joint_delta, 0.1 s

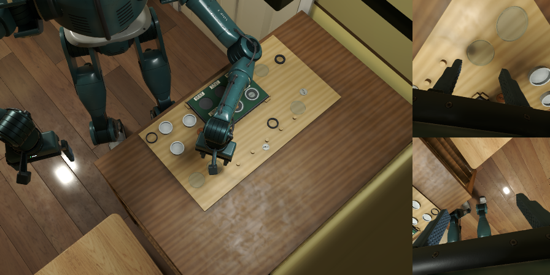R joints 106 40 -87 84 -79 104 -135, 510 -219 1094, 0 0 -100, 0 -100 0, 110. L joints 57 33 -53 81 60 -102 1, 530 223 862, -1 0 -100, -58 -82 0, 62. Torso joints 383. Base. Camera 981 52 2141, -38 12 -92, 27 96 1

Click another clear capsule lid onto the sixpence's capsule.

L504480493462485518491500 B500500500
